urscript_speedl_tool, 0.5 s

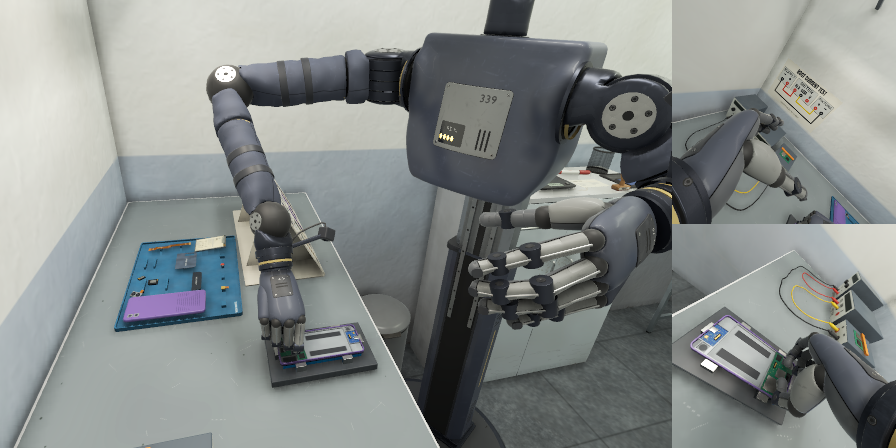R -55 516 545, 0 100 0, 30 0 -95, 9, tips 18 30 107, 18 64 108, 6 43 74, -10 40 66, -22 39 59. L 149 172 319, -88 32 35, 37 1 93, 96, tips 15 12 123, 21 -106 124, 4 -106 125, -13 -107 122, -28 -104 102. Base. Camera 555, 2 45 89, 100 -5 0

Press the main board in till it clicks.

speedl(in_tool([0.001, 0.000, 0.014, -0.02, 0.00, 0.00]), a=5) # right
rq_move(255) # right
set_thumb([0.000, 0.002, 0.000]) # right
set_index([0.000, -0.009, 0.000]) # right
set_middle([0.000, 0.000, 0.000]) # right
set_ring([0.000, 0.000, 0.000]) # right
set_little([0.000, 0.000, 0.000]) # right
speedl(in_tool([0.000, 0.000, 0.000, 0.00, 0.00, 0.00]), a=5) # left
rq_move(0) # left
set_thumb([0.000, 0.000, 0.000]) # left
set_index([0.000, 0.000, 0.000]) # left
set_middle([0.000, 0.000, 0.000]) # left
set_ring([0.000, 0.000, 0.000]) # left
set_little([0.000, 0.000, 0.000]) # left
set_base([0.000, 0.000, 0.000])
